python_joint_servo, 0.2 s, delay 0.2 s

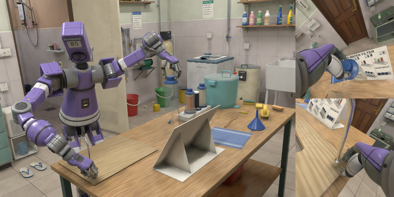R joints 89 47 -89 71 112 -39 -27, 563 -186 39, -17 21 -96, 78 63 0, 35, tips 15 23 124, 24 73 125, 6 73 125, -10 40 66. L joints 151 45 -109 82 80 -90 67, 586 303 450, 0 0 -100, -81 -59 0, 37, tips 15 -20 124, 24 -73 125, 6 -72 125, -10 -43 56. Torso joints 457. Base. Camera 1702 -518 742, -82 50 -28, 53 85 -5
right.servo_j([1.556, 0.813, -1.556, 1.248, 1.960, -0.680, -0.479])
right.gripper.move(0.035)
right.move_thumb(0.015, 0.023, 0.124)
right.move_index(0.024, 0.073, 0.125)
right.move_middle(0.006, 0.073, 0.125)
right.move_ring(-0.010, 0.040, 0.066)
left.servo_j([2.644, 0.782, -1.895, 1.424, 1.402, -1.566, 1.173])
left.gripper.move(0.037)
left.move_thumb(0.015, -0.020, 0.124)
left.move_index(0.024, -0.073, 0.125)
left.move_middle(0.006, -0.072, 0.125)
left.move_ring(-0.010, -0.043, 0.056)
torso.move(0.457)
base.move(0.000, 0.000, 0.000)

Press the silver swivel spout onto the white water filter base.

right.servo_j([1.565, 0.834, -1.594, 1.354, 1.886, -0.624, -0.367])
right.gripper.move(0.033)
right.move_thumb(0.015, 0.024, 0.124)
right.move_index(0.024, 0.071, 0.125)
right.move_middle(0.006, 0.072, 0.125)
right.move_ring(-0.009, 0.040, 0.066)
left.servo_j([2.645, 0.781, -1.895, 1.423, 1.402, -1.567, 1.172])
left.gripper.move(0.022)
left.move_thumb(0.016, -0.037, 0.120)
left.move_index(0.022, -0.063, 0.123)
left.move_middle(0.007, -0.065, 0.124)
